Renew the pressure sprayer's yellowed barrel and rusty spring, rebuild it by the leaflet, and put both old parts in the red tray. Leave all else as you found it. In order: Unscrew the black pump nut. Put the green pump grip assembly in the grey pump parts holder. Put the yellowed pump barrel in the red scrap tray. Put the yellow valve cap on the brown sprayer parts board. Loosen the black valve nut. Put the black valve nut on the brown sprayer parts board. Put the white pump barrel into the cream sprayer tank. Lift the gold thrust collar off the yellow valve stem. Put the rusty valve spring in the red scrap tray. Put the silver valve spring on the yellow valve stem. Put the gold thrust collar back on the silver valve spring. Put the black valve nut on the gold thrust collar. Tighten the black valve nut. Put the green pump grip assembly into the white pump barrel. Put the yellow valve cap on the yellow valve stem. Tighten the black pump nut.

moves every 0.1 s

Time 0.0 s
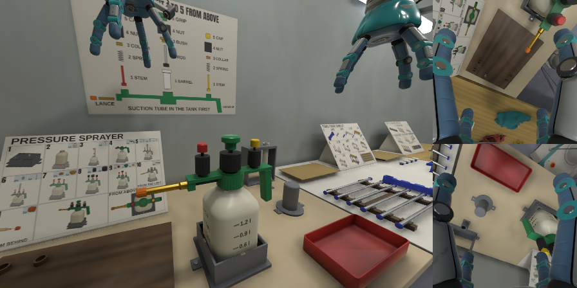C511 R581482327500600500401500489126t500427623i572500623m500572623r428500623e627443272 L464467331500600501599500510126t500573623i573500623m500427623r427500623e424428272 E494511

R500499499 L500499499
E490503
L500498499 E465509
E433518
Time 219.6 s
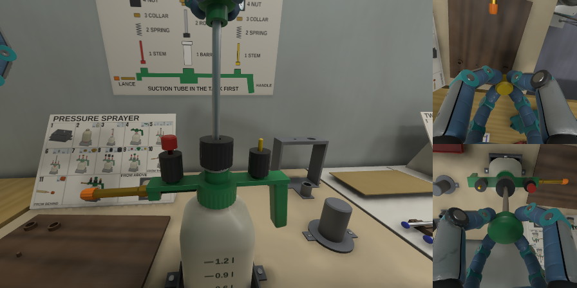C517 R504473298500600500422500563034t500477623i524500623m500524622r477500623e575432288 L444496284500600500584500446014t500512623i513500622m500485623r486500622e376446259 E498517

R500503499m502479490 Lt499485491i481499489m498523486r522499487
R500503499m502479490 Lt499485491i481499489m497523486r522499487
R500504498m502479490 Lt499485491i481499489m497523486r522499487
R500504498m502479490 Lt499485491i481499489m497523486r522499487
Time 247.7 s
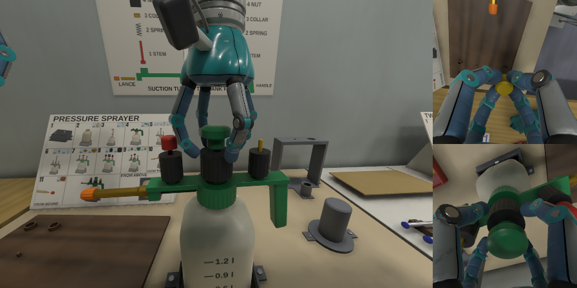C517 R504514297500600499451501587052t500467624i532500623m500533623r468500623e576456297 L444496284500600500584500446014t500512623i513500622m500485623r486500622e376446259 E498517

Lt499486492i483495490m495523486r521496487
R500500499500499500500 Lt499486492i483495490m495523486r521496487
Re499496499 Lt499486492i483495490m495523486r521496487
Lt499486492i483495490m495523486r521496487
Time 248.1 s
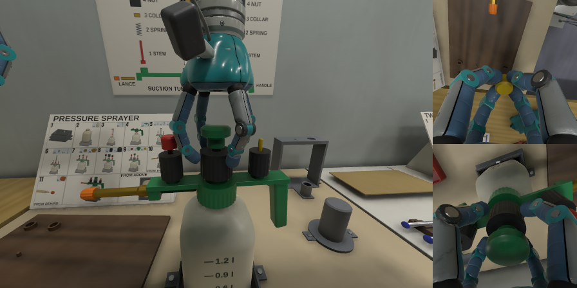C517 R504514297500600500449500586052t500467624i532500623m500533623r468500623e576456297 L444495284500600500584500446014t500512623i513500622m500485623r486500622e376446259 E498517

Lt499486492i483495490m495523486r521496487
Rt500502500i499500500m500499500 Lt499486492i483495490m495523486r521495487
R500499499500501500500t500506500i495500500m500495500r505500500 Lt499486492i483495490m495523486r521495487
R500499499500502500500 Lt499486492i483495490m495523486r521495487
R500499499500505500500t500506500i495500500m500495500r505500500 Lt499486492i483495490m495523486r521495487
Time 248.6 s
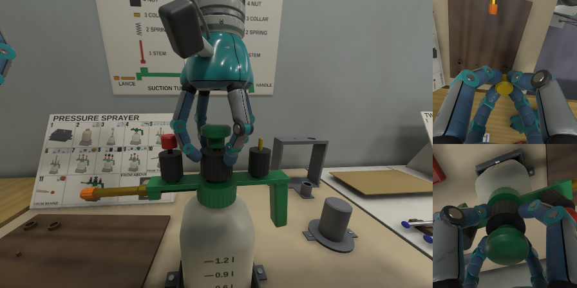C517 R504514297500600500450500587044t500472624i529500623m500530623r471500623e576456297 L444495284500600500584500446014t500512623i513500622m500485623r486500622e376446259 E498517

R500499499500510500500t500506500i495500500m500500499r505500500 Lt499486492i483495490m495523485r521495487
R500499499500524500500t500502500i498500500r499500500 Lt499486492i483495490m495523485r521495487
R500499499500541500500t500507497i491500497m500489497r509500497 Lt499486492i483495490m494523486r521495487
R500499500500553499500t500512494i482500492m500479493r518500492 Lt499486492i483495490m494522486r521495487
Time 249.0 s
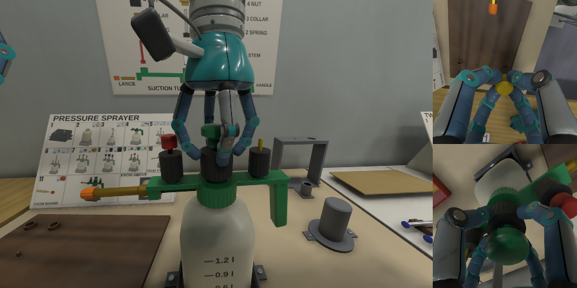C517 R504514297500600500474500597042t500474624i527500624m500530623r471500623e576455296 L444495284500600500584500446013t500512623i513500622m500485622r486500622e376446259 E498517

R501499500500556499500t500514494i479500491m500477492r521500492 Lt499486492i483495490m494522486r521495487
R501499499500556500500t500511495i483500493m500482494r516500494 Lt499486492i483495490m494522486r521495487
R501499499500556500500t500513494i481500492m500481492r517500493e500489497 Lt499486492i483495490m494522486r521495487
R501499499500556499500t500514494i479500491m500478491r519500492 Lt499486492i483495490m494522486r521495487
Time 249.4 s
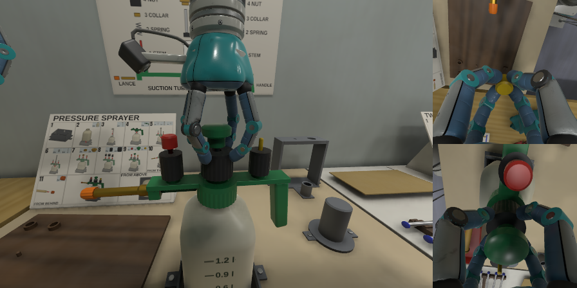C517 R503514297500600500561501579039t500475623i526500623m500528623r474500622e576451295 L444495284500600500584500446013t500512623i513500622m500485622r486500622e376446259 E498517

R502499499500556499500t500516493i477500489m500476490r521500491 Lt499486492i483495490m494522487r521495487
R502498499500557500500 Lt499486492i483495490m494522487r521495487
R502499499500556500500m500477490 Lt499486492i483495490m494522487r521495487
R502499498500547499500 Lt499486492i483495490m494522486r521495487
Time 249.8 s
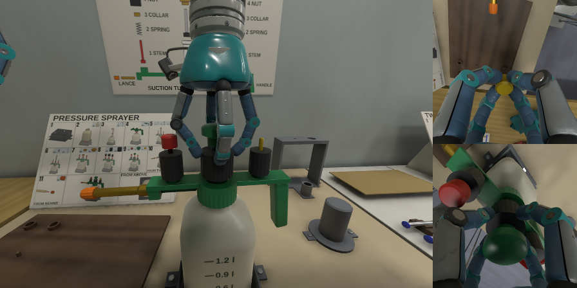C517 R503514298499600500600501508039t500475623i526500623m500527623r474500622e575447294 L444495284500600500584500446014t500512623i513500622m500485622r486500622e376446259 E498517

R502498498500531499500 Lt499486492i483495490m494522486r521495487
R502498498500522500500 Lt499486492i483495490m494522487r521495487
R502498498500519500500e499494498 Lt499486492i483495490m494522487r521495487
R502498497500518499500 Lt499486492i483495490m494522487r521495487
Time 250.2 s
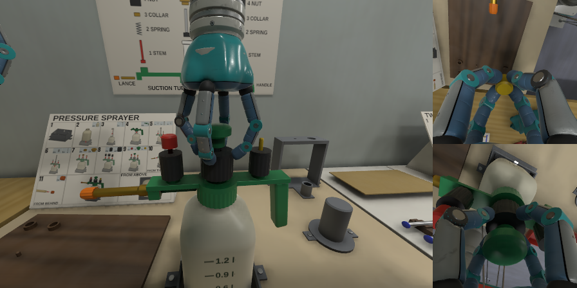C517 R503514298499600500595501469039t500475623i526500623m500527623r474500622e575445293 L444495284500600500584500446013t500512623i513500622m500485622r486500622e376446259 E498517

R502498497500518499500 Lt499486492i483495490m494522487r521495487
R502498497500518500500 Lt499486492i483495490m494522487r521495487
R502498497500518500500 Lt499486492i483495490m494522487r521495487
R502498497499518500500 Lt499486492i483495490m494522487r521495487
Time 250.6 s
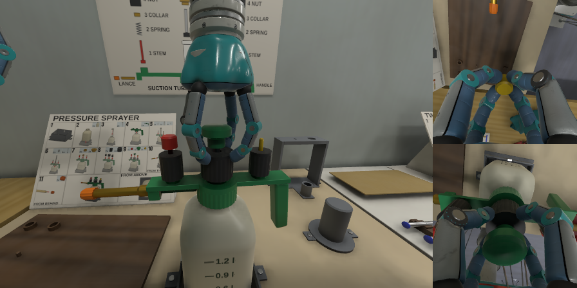C517 R503515298499600501584501445039t500475623i526500623m500527623r474500622e574443293 L444495284500600500584500446014t500512623i513500622m500485622r486500622e376446259 E498517

R502498497499518499500 Lt499486492i483495490m494522487r521495487
R502498497500518499500 Lt499486492i483495490m494522487r521495487
R502498497500518499500 Lt499486492i483495490m494522487r521495487
R502498497500515500500 Lt499486492i483495490m494522487r521495487
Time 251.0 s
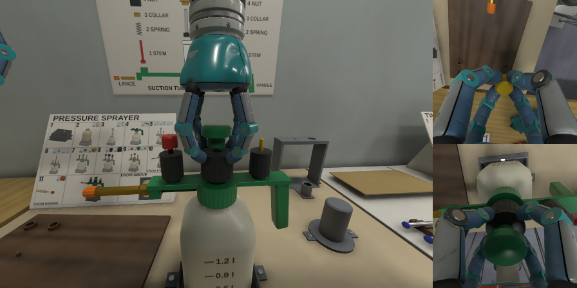C517 R503515298500600500566500425039t500475623i526500623m500527623r474500622e574442292 L444495284500600500584500446014t500512623i513500622m500485622r486500622e376446259 E498517

R502498497500510500500 Lt499486492i483495490m494522487r521495487
R502498497500507500500 Lt499486492i483495490m494522487r521495487
R502498497499507499500 Lt499486492i483495490m494522487r521495487
R502498497499507499500e498495498 Lt499486492i483495490m494522487r521495487
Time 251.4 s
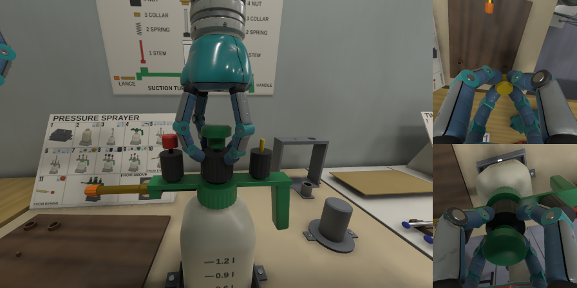C517 R503515298499600500557501418039t500475623i526500623m500527623r474500623e574441292 L444495284500600500584500446014t500512623i513500622m500485622r486500622e376446259 E498517

R502498497500507500500 Lt499486492i483495490m494522487r521495487
R502498497500507500500 Lt499486492i483495490m494522487r521495487
R502498497500507499500 Lt499486492i483495490m494522487r521495487
R501498497500506499500 Lt498486492i483495490m494522487r521495487
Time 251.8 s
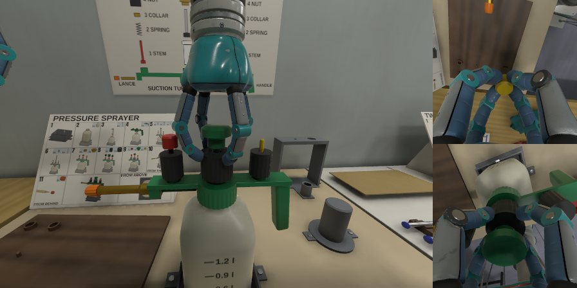C517 R503515298499600500549501413039t500475623i526500623m500527623r474500623e573439291 L444495284500600500584500446014t500512623i513500622m500485622r486500622e376446259 E498517

R502498497500506500500 Lt498486492i483495490m494522487r521495487
R501498498500499500500 Lt498486492i483495490m494522487r521495487
Lt498486492i483495490m494522487r521495487
Lt498486492i483495490m494522487r522495487
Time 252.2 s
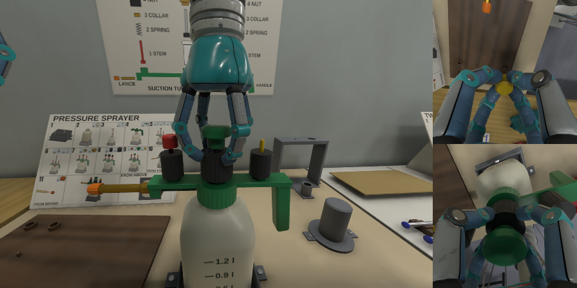C517 R503515298499600501548501413039t500475623i526500623m500527623r474500623e573439291 L444495284500600500584500446014t500512623i513500622m500485622r486500622e376446259 E498517

Lt498486492i483495490m494522487r522495487
Lt498486492i483495490m494522487r521495487
Rt500510496i486500495m501486495r514500495 Lt498486492i483495490m494522487r521495487
Rt500502499i497500499m500497499r503500499 Lt498486492i483495490m494522487r521495487
Rt500499500i501500500m500501500r499500500 Lt498486492i483495490m494522487r522495487
Rt500498500i502500500m500502500r498500500 Lt498486492i483495490m494522487r522495487
Rt500497500i503500500m500503500r497500500 Lt498486492i483495490m494522487r521495487
R500499499t500495500i504500500m500504500r496500500 Lt498486492i483495490m494522487r521495487
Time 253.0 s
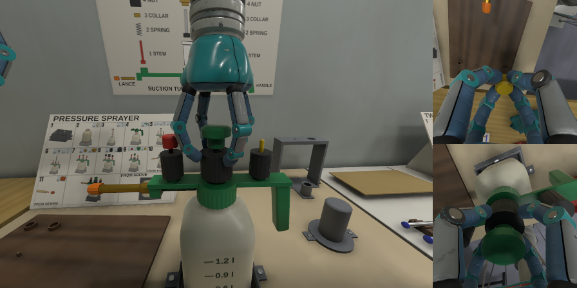C517 R503515298500600501548501412046t500471623i529500623m500530623r470500623e573439291 L444495284500600500584500446014t500512623i513500622m500485622r486500622e376446259 E498517

Rt500495500m500502500 Lt498486492i483495490m494522487r521495487
Rt500497500m500501500r498500500 Lt498486492i483495490m494522487r522495487
R500495499 Lt498486492i483495490m494522487r522495487
R500485499i501500500 Lt498486492i483495490m494522487r521495487
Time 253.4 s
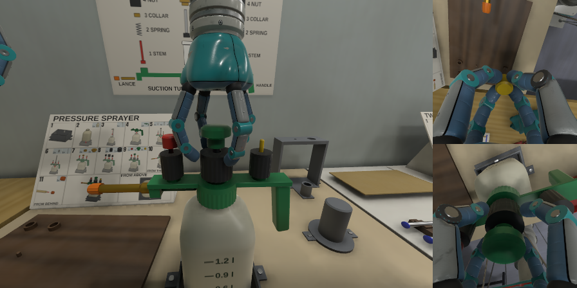C517 R503513298500600500548500412051t500467623i532500623m500532623r468500623e573439291 L444495284500600500584500446014t500512623i513500622m500485622r486500622e376446259 E498517

R500476500 Lt498486492i483495490m494522487r521495487
R500472499 Lt498486492i483495490m494522487r521495487
R502473500500501500500 L504499500500502500500t498486492i483495490m494522487r522495487
R507475501500504500500 L515499502500507500500t498486492i483495490m494522487r522495487
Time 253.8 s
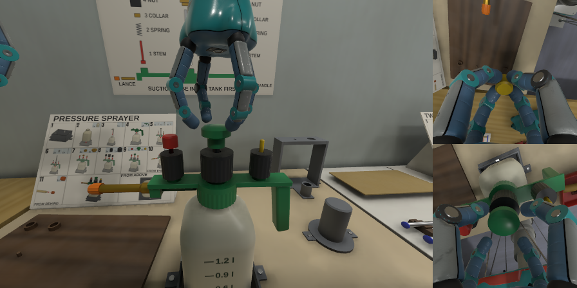C517 R504502298500600501547501412051t500467623i532500623m500532623r468500623e575435289 L446496284500600500583500444014t500512623i513500622m500485622r486500622e377446260 E498517

R518481503500507500500 L528500505500514500500t498486492i483495490m494522487r521495487
R535487506500509500500 L541501509500522500500t498486492i483495490m494522487r521495487
R549492509500512500500 L549501511500528500500t498486492i483495490m494522487r522495487
R557495510500515500500 L556501512500534500500t498486493i483495490m494522487r522495487e550503539
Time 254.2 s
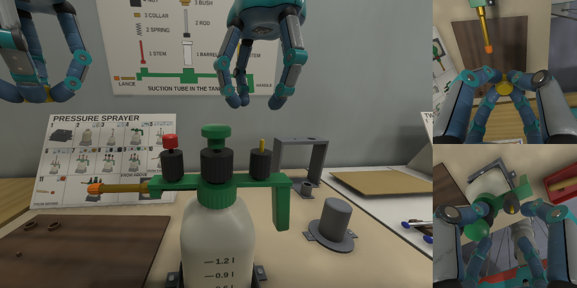C517 R520498301499600501532501405051t500467623i532500623m500532623r468500623e588432286 L464496288500600500559500419014t500512623i513500622m500485622r486500622e390448273 E498517

R559496511499516500500 L559501512501538499500t498486492i483495490m494522487r521495487e554502534
R559496511499516500500 L559501512501540499500t498486492i483495490m494522487r521496487
R559496510500517499500e545502477 L559502512500542499500t498486492i483495490m494522487r522496487
R559496510500517499500e542502474 L560502512500542500500t498486492i483495490m494522487r522496487
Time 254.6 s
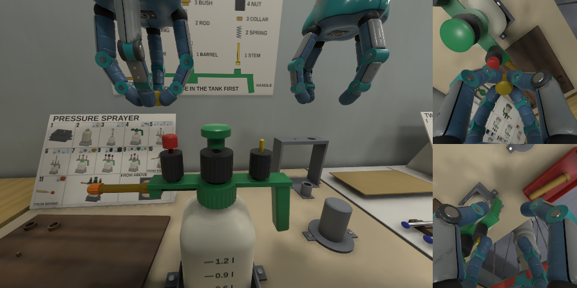C517 R543497306499600500511500401051t500467623i532500623m500532623r468500623e609433277 L486497293500600500510500400014t500512623i513500622m500485622r486500622e414450287 E498517

R558496511500516499500e539505474 L558501512501539500500t498486492i483495490m494522487r522496487
R556497510500515499500e534507475 L556501511500534499500t498486492i483495490m494522487r522496487
R551497510500513499500 L552502510500530499500t498486492i483495490m494522487r522496487
R542497508500510500500 L542504509501527499500t498486492i483495490m494522487r522496487
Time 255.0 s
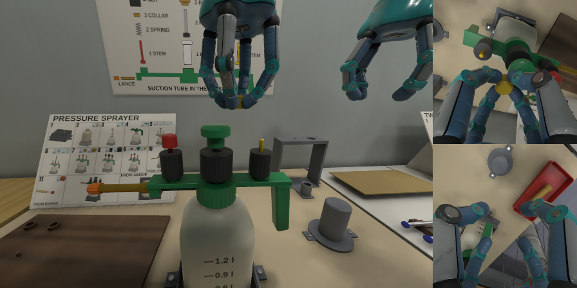C517 R569496311500600500487500401051t500467623i532500623m500532623r468500623e624435266 L513499299500600499454500411014t500512623i513500622m500485622r486500622e439453291 E498517

R530497505500507500500 L530507506501523499500t498486492i483495490m494522487r522496487
R514498502 L517512503500517499500t498486492i483495490m494522487r522496487
R503498500 L508513501500511500500t498486492i483495490m494522487r522496487
L502507500t498486492i483495490m494522487r522496487
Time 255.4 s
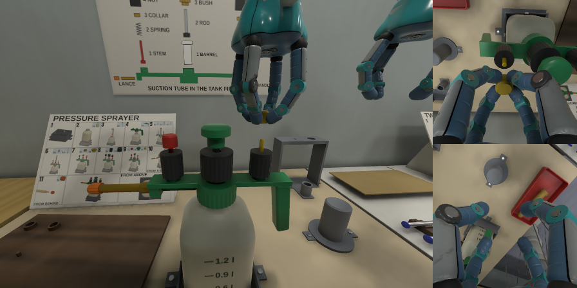C517 R575495312500600500483500401051t500467623i532500623m500532623r468500623e628437263 L520504300500600499436499423014t500512623i513500622m500485622r486500622e448457290 E498517

Lt498486492i483495490m494522487r522496487
Lt498486492i483495490m494522487r522496487
Lt498486492i483495490m494522487r522496487
L500499499t498486492i483495490m494522487r522496487
L500500497t498486492i483495490m494522487r522496487
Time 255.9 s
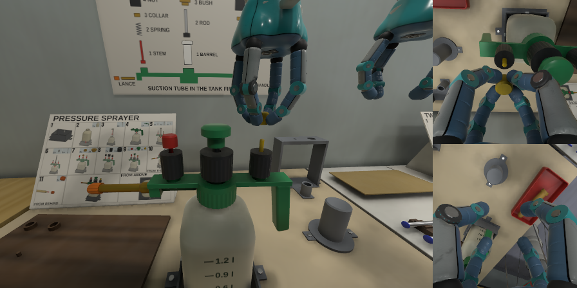C517 R575495312500600500483500401051t500467623i532500623m500532623r468500623e628437263 L520504300500600500436500423014t500512623i513500622m500485622r486500622e448457291 E498517

L500500495t498486492i483495490m494522487r522496487
L500500495t498486492i483495490m494522487r522496487
L500501495t498486492i483495490m494522487r522496486
L500501495t498486492i483495490m494522487r522496486
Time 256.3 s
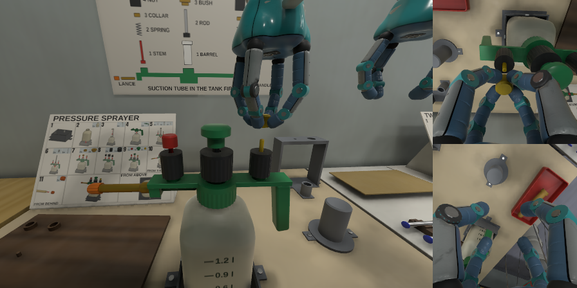C517 R575495312500600500483500401051t500467623i532500623m500532623r468500623e628437263 L520504299500600500436500423014t500512623i513500622m500485622r486500622e448457291 E498517

L500501496t498486492i483495490m494522487r522496487
L500502497t498486492i483495490m494522487r522496487
L500503498t498486492i483495490m494522487r522496487
L500504499t498486492i483495490m494522487r522496487
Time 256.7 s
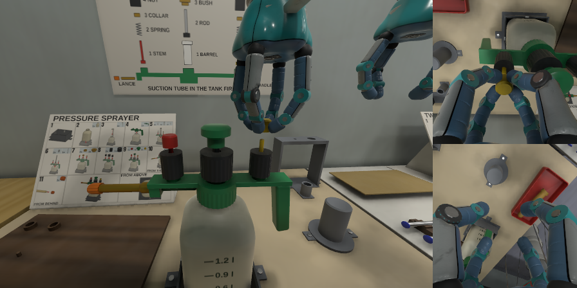C517 R575495312500600500483500401051t500467623i532500623m500532623r468500623e628437263 L520506297500600500436500423014t500512623i513500622m500485622r486500622e448458291 E498517

L500504499t498486492i483495490m494522487r522496487
L500504499t498486492i483495490m494522487r522496486
L500504499t498486492i483495490m494522487r522496486
L500504499t498486492i483495490m494522487r522496487
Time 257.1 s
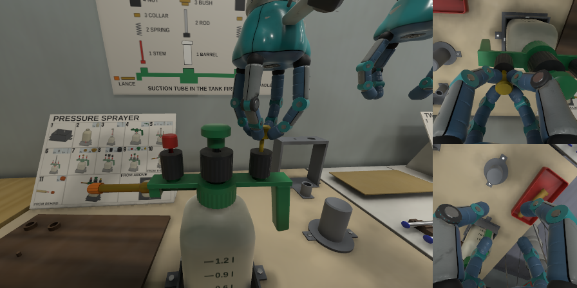C517 R575495312500600500483500401051t500467623i532500623m500532623r468500623e628437263 L520508297500600500436500423014t500512623i513500622m500485622r486500622e447459291 E498517

L500504499t498486492i483495490m494522487r522496487
L500503499t498486492i483495490m494522487r522496487
L500503499t498486492i483495490m494522487r522496487
L500504499t498486492i483495490m494522488r522496487
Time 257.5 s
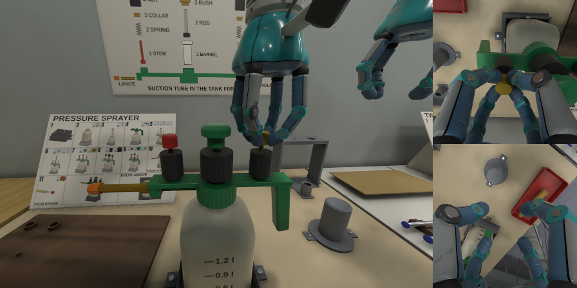C517 R575495312500600500483500401051t500467623i532500623m500532623r468500623e628437263 L520510297500600500436500423014t500512623i513500622m500485622r486500622e447460291 E498517

L500504499t498486492i483495490m494522488r522496487
L500505499t498486492i483495490m494522487r522496487
L500507499t498486492i483495490m494522487r521496487
L500509499t498486492i483495490m494522487r521496487
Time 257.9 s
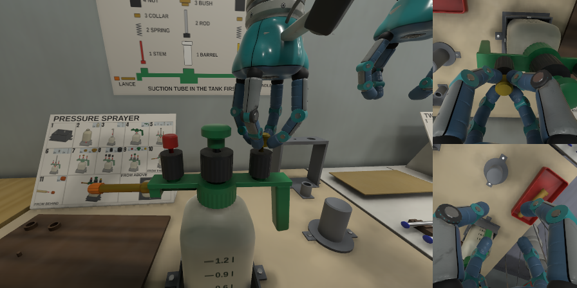C517 R575495312500600500483500401051t500467623i532500623m500532623r468500623e628437263 L520511298501600500436500423013t500512623i513500622m500485622r486500622e447461292 E498517

L500509499t498486492i483495491m494521488r520496488
L499509499t500484491i480500488m500522487r521500487
hold
hold
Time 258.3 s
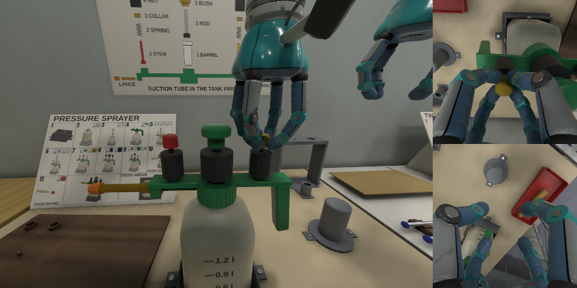C517 R575495312500600500483500401051t500467623i532500623m500532623r468500623e628437263 L520511298501600500436501423013t500512623i513500622m500486622r487500622e447461292 E498517

L500506500t500487492i482500490m500519489r518500490
L500504500t500494497i492500496m500508496r508500496
L500503500t500501500i501500500m500499500r500500501
L500500499t500502500i502500500m500499500r499500500
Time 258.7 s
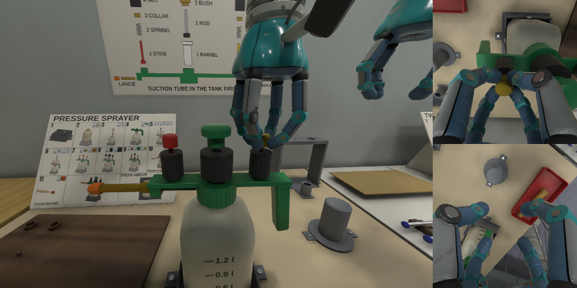C517 R575495312500600500483500401051t500467623i532500623m500532623r468500623e628437263 L520511298500600500436500423015t500513623i514500622m500484622r486500622e447461291 E498517

L499494499t500503500i503500500m500498500r498500500
L499485499t500504500i503500500m500497500r497500499
L499476499t500507500i507500500m500494500r493500500
L497472499500498500500i506500501r494500501
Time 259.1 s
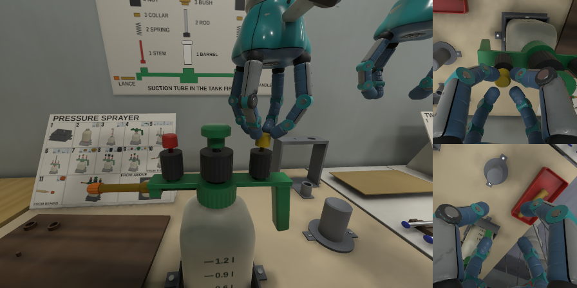C517 R575495312500600500483500401051t500467623i532500623m500532623r468500623e628437263 L520506297500600500436500423024t500518623i518500622m500481622r482500622e447458291 E498517

L489478498500496500500i503500501m500497501r496500501
L478485497500495500500i501500501
L462491494500495500500
L450494492500494500500
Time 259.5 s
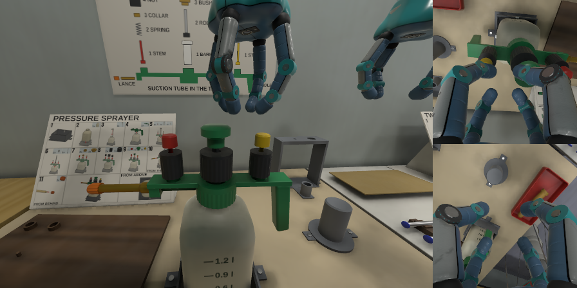C517 R575495312500600500483500401051t500467623i532500623m500532623r468500623e628437263 L510499296500600500441500419031t500522623i522500623m500478623r478500623e438454291 E498517

L443495491500492500500
L440496491500491500500
L440496491499491500500e441498486
L440495491499491501500
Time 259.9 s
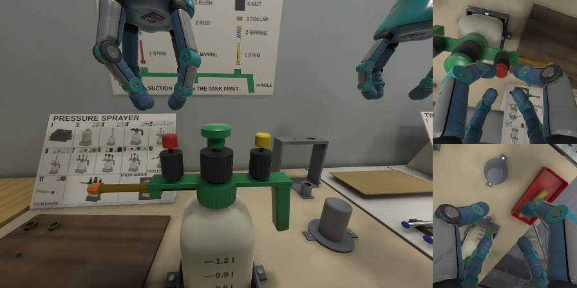C517 R575495312500600500483500401051t500467623i532500623m500532623r468500623e628437263 L488498293501600500450501413031t500522623i522500623m500478623r478500623e413454288 E498517

L440495491500490501500
L440495491500491500500
L442495491499492500500
L445495491499493501500
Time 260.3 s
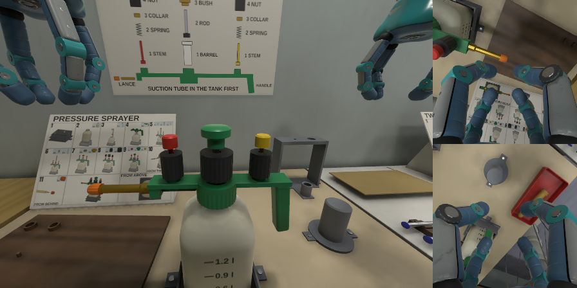C517 R575495312500600500483500401051t500467623i532500623m500532623r468500623e628437263 L459496290501600500464501407031t500522623i522500623m500478623r478500623e389455275 E498517

L454496492500494501500e462496464
L465497494500496500500
L480497497
L493498499500499501500
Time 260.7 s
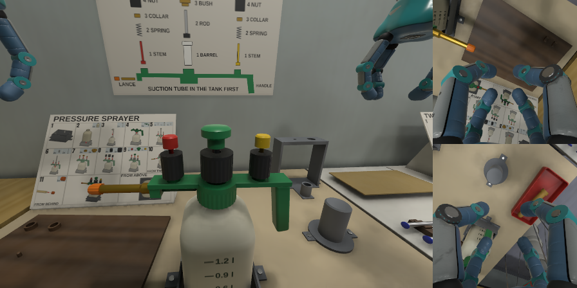C517 R575495312500600500483500401051t500467623i532500623m500532623r468500623e628437263 L444496288501600500470500405031t500522623i522500623m500478623r478500623e376454263 E498517

hold
hold
hold
hold
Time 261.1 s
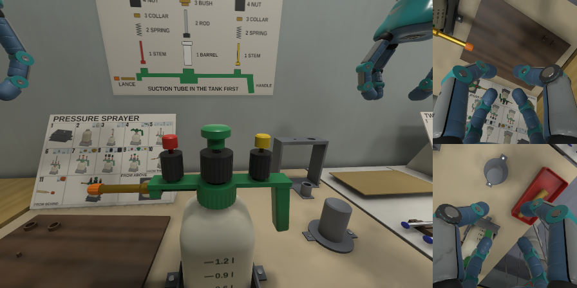C517 R575495312500600500483500401051t500467623i532500623m500532623r468500623e628437263 L444495288500600500470500405031t500522623i522500623m500478623r478500623e376454263 E498517

hold
hold
hold
hold
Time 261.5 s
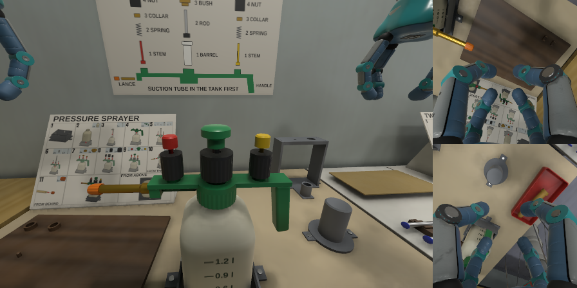C517 R575495312500600500483500401051t500467623i532500623m500532623r468500623e628437263 L444495288500600500470500405031t500522623i522500623m500478623r478500623e376454263 E498517

hold
hold
hold
hold
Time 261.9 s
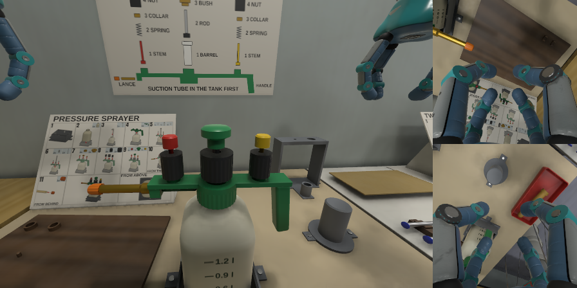C517 R575495312500600500483500401051t500467623i532500623m500532623r468500623e628437263 L444495288500600500470500405031t500522623i522500623m500478623r478500623e376454263 E498517

done
